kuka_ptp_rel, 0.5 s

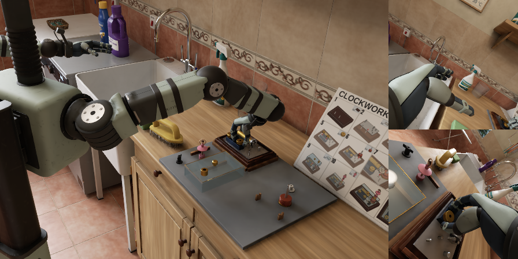R joints 118 38 -18 57 -62 -49 -58, 527 -408 70, 0 0 -100, 40 92 0, 30, tips 13 18 104, 20 61 105, 5 61 105, -8 34 55. L joints 142 74 28 116 -9 -7 1, 535 201 270, 19 -97 -15, -98 -19 1, 81, tips 13 10 103, 18 -89 104, 3 -89 105, -11 -90 102. Torso joints 738. Base. Camera -514 -808 761, 75 42 -51, 50 -86 3

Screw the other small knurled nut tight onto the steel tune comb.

R: PTP_REL {A1 -0.30, A2 0.22, A3 0.43, A4 -0.44, A5 -0.11, A6 -0.47, A7 -0.08}
R: GRIP(30.3)
L: PTP_REL {A1 -0.13, A2 -0.17, A3 0.05, A4 -0.06, A5 -0.10, A6 0.06, A7 0.07}
